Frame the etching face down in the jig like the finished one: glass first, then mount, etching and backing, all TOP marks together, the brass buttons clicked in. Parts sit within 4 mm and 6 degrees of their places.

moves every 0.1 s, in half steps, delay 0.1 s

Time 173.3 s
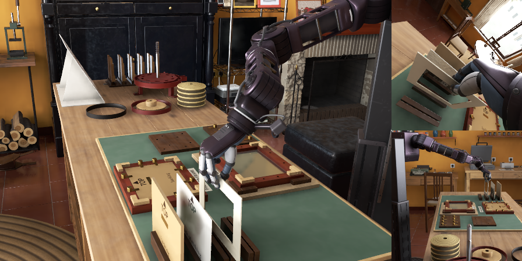C521 R512597436500600500406500466000t513533604i520543605m505544605r492535547l482535543e548542511

R521474514500484500500
R538482524500466500500
R555490537500446500500
R565494543500432500500
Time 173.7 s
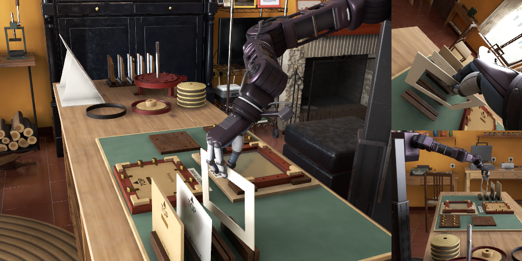C521 R520594442500600500418500442000t513533604i520543605m505544605r492535547l482536543e545539521

R569498546501422498500e480462580
R567500543501418498500
R564498540501416498500
R562500539500416500500
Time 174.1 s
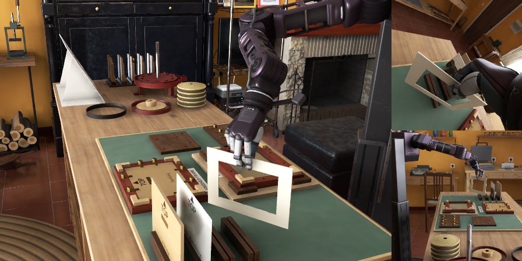C521 R533593450500600501462500408000t513533604i520543605m505544605r492535547l482536543e542532535

R559500538500416500500
R557500537501416498500
R555498535501416498500i497492496r499501500
R556498533499414497500
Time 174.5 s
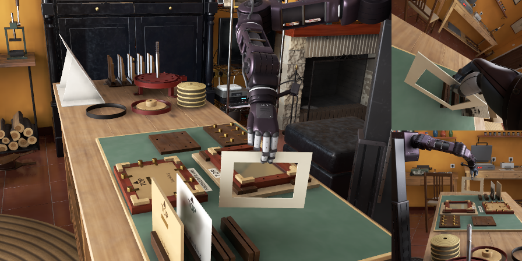C521 R542593457499600501511501401000t513533604i520543605m505544605r492536547l482536543e541528542

R558500534499414497500
R558500534499414497500
R559500536500416500500
R559500536500416500500
